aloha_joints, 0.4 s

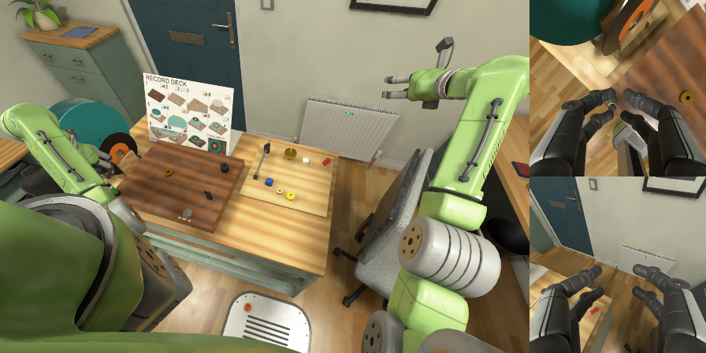R joints 11 11 95 20 53 -87 85, 730 -205 398, 81 30 -51, 38 -92 6, 43, tips 18 -30 147, 18 29 147, -18 29 146, -18 -29 147. L joints 61 11 67 41 58 -139 127, 360 658 161, 15 12 -98, 67 -74 2, 9, tips 18 14 146, 18 -11 146, -18 -13 146, -18 12 146. Torso joints 732. Base. Head 15 54. Camera 106 24 709, 57 15 -81, 26 -97 0
[1.063, 0.194, 1.169, 0.718, 1.015, -2.431, 2.212, 0.07, 0.018, 0.014, 0.146, 0.018, -0.011, 0.146, -0.018, -0.013, 0.146, -0.018, 0.012, 0.146, 0.194, 0.195, 1.661, 0.347, 0.932, -1.510, 1.487, 0.34, 0.018, -0.030, 0.147, 0.018, 0.029, 0.147, -0.018, 0.029, 0.146, -0.018, -0.029, 0.147, 0.732, 0.000, 0.000, 0.000, 0.260, 0.942]

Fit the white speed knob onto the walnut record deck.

[0.943, 0.057, 1.378, 0.793, 1.162, -2.457, 2.264, 0.44, 0.018, 0.036, 0.147, 0.018, -0.036, 0.147, -0.018, -0.037, 0.147, -0.018, 0.037, 0.147, 0.132, 0.175, 1.515, 0.324, 1.079, -1.528, 1.224, 0.35, 0.018, -0.030, 0.147, 0.018, 0.030, 0.147, -0.018, 0.030, 0.146, -0.018, -0.030, 0.147, 0.727, 0.000, 0.000, 0.000, 0.259, 0.942]
